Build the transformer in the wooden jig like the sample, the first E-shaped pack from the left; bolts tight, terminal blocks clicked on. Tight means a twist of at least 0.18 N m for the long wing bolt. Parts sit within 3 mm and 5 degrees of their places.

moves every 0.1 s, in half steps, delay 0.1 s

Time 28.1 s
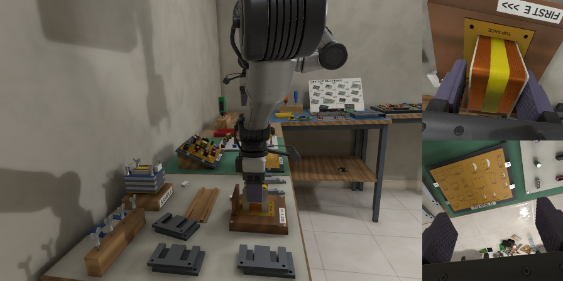C514 R538533532500600500531500595094e618489514 L524579407500600500478500402058e522483342

hold
L500480500
L500458497500500500520
L503450486
L504458472
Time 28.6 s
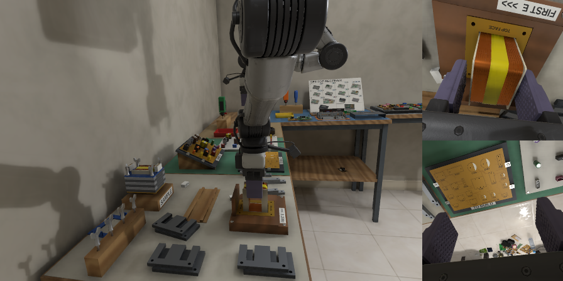C514 R538533532500600500531500595094e618489514 L524576407500600500478500402058e522481340

L510474447500498500500e486454461
L516490423
L518502404500498500500
L518510402
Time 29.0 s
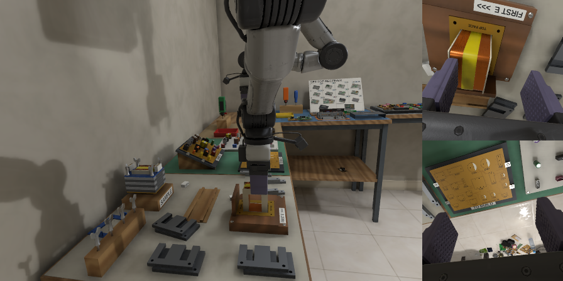C514 R538533532500600500531500595094e618489514 L526569397500600500479500402078e520472333

L518518402500498500500
L519524403
L518528404500498500500
L516528409500498500500
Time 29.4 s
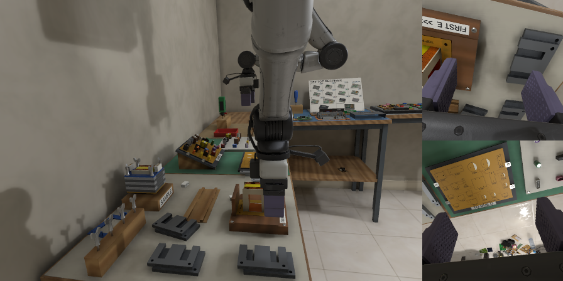C514 R538533532500600500531500595094e618489514 L529571379500600500480500402078e520463326

L515524426
L512516445500498500500
L505508470
hold
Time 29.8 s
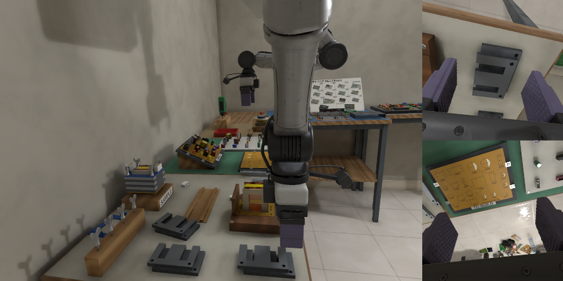C514 R538533532500600500531500595094e618489514 L533577361500600500481500402078e521459324

hold
hold
hold
L497526503500500500495
L496548501e505538520
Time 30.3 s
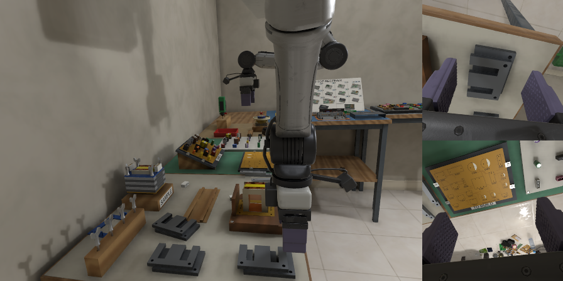C514 R538533532500600500531500595094e618489514 L533577360500600500482500402078e521458324

L496556504e503544524
L496546501
L499538499
L501532499
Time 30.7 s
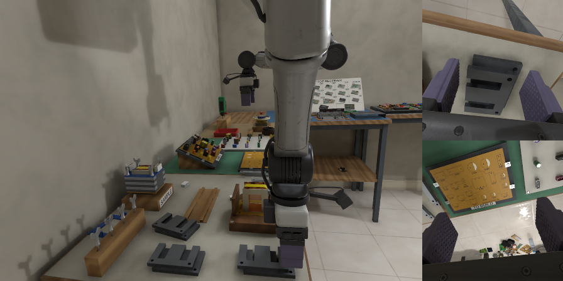C514 R538533532500600500531500595094e618490514 L532587360500600500482500402073e523466328

L500518500
L499506501
hold
L500500500500500500460
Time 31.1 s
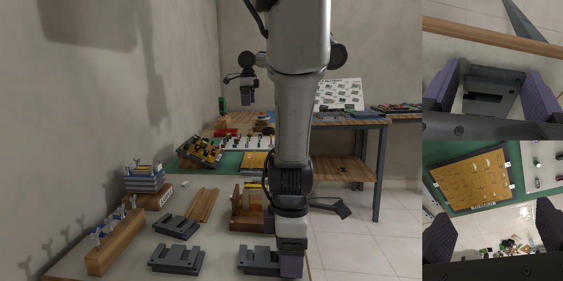C514 R538533532500600500531500595094e618490514 L532591360500600500482500402073e524469330

L500500500500500500460
L500500500500500500460
hold
hold
L500500500500500500460
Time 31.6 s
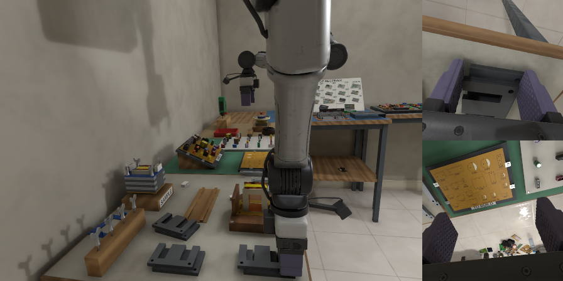C514 R538533532500600500531500595094e618490514 L532591360500600500482500402064e524469330

L500500500500500500490
L500500500500500500490
L500500500500500500490
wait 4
L501484507
L502466520
L504454540500502500500
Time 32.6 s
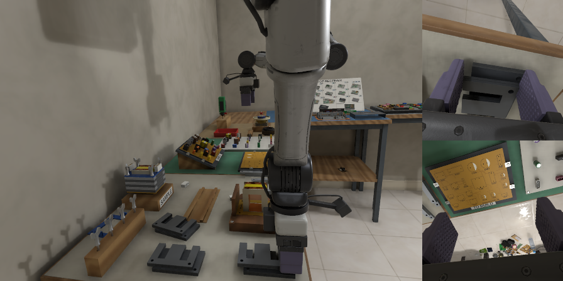C514 R538533532500600500531500595094e618490514 L532589361501600500482500402064e523469330

L505448558
L507444572501502501500
L507444578501502501500
L507452578500502500500
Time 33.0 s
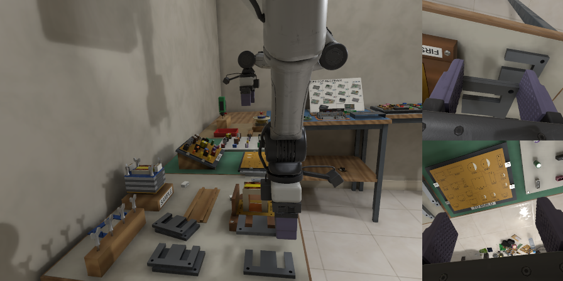C514 R538533532500600500531500595094e618490514 L533580371501600500481500402064e523466328

L509468574500502500500e502520514
L506508557
L504546537
L502560517
